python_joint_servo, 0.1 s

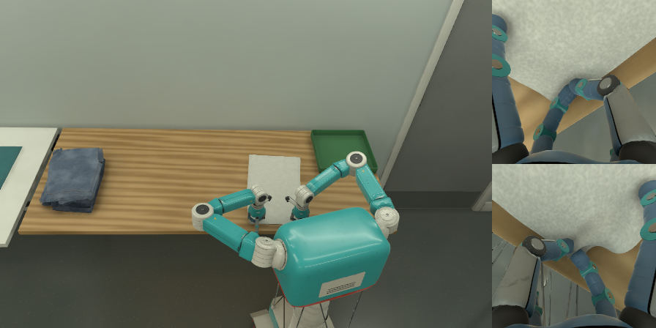R joints 98 28 -88 115 -89 74 33, 317 -17 11, 0 -1 -100, -28 -96 1, 0, tips 0 -8 120, 77 0 120, 0 4 118, -80 0 120. L joints 74 57 -69 123 -97 88 -25, 380 187 12, 1 0 -100, -28 -96 0, 0, tips 0 2 119, 79 0 120, 0 -5 119, -79 0 120. Torso joints 355. Base. Camera -747 661 1643, 66 -24 -71, -30 -95 4
right.servo_j([1.717, 0.482, -1.544, 2.006, -1.557, 1.294, 0.571])
right.gripper.move(0.000)
right.move_thumb(0.000, -0.008, 0.120)
right.move_index(0.077, 0.000, 0.120)
right.move_middle(0.000, 0.004, 0.118)
right.move_ring(-0.080, 0.000, 0.120)
left.servo_j([1.283, 0.987, -1.209, 2.142, -1.687, 1.530, -0.442])
left.gripper.move(0.000)
left.move_thumb(0.000, 0.002, 0.119)
left.move_index(0.079, 0.000, 0.120)
left.move_middle(0.000, -0.005, 0.119)
left.move_ring(-0.079, 0.000, 0.120)
torso.move(0.355)
base.move(0.000, 0.000, 0.000)

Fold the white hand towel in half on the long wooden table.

right.servo_j([1.712, 0.480, -1.549, 2.005, -1.561, 1.292, 0.570])
right.move_thumb(0.000, 0.016, 0.100)
right.move_index(0.076, 0.000, 0.122)
right.move_middle(0.000, -0.026, 0.088)
right.move_ring(-0.085, 0.000, 0.117)
left.servo_j([1.294, 0.992, -1.200, 2.145, -1.668, 1.539, -0.442])
left.gripper.move(0.012)
left.move_thumb(0.000, 0.014, 0.123)
left.move_index(0.091, 0.000, 0.113)
left.move_middle(0.000, -0.014, 0.122)
left.move_ring(-0.094, 0.000, 0.110)
